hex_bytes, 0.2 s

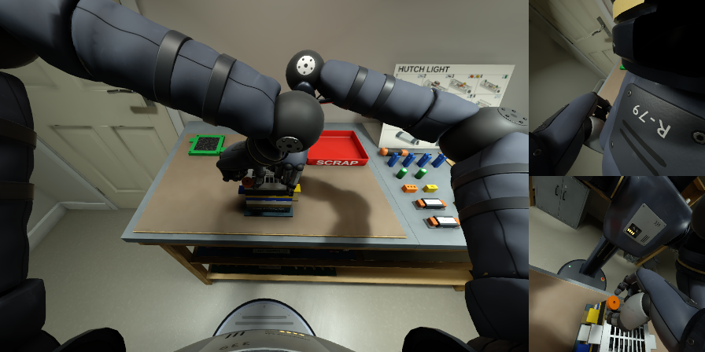R 63 313 266, 0 100 0, -26 0 -96, 21, tips 16 21 125, 15 72 125, 6 43 70, -10 41 60, -21 39 55. L -40 313 269, 0 100 0, 81 0 -58, 20, tips 14 -22 125, 15 -71 125, 7 -43 70, -10 -40 61, -22 -39 55. Base. Head 0 48. Camera 466, 0 74 67, 100 0 0

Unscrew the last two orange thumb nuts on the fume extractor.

7FE7FD7FB8007FF8C7C667F480980080080080080080B8168018088207F88058108008008008008018D5C6380880D7FC8008008007FA7FE81680480680E8027FD815800800800800800
